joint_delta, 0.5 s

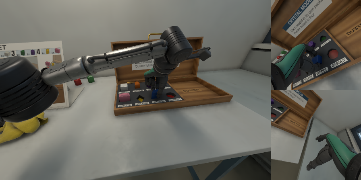R joints 116 81 -43 102 86 -101 18, 520 -418 189, 1 0 -100, 100 1 1, 96, tips 15 -12 123, 23 106 124, 6 106 125, -10 40 66, -21 39 60. L joints 129 11 -86 84 65 -96 83, 636 -44 50, 0 2 -100, -97 -23 -1, 21, tips 14 -29 124, 23 -65 125, 6 -65 125, -10 -43 56, -22 -42 51. Torso joints 44. Base. Head 6 5. Camera 293 9 266, 85 10 -51, 9 -99 -5

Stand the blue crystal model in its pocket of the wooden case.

Rt500500500i499500500m499500500r500500500l500500500 L498501499504498501503481t500490497i500505499m500504498r500500500l500500500 B500500500
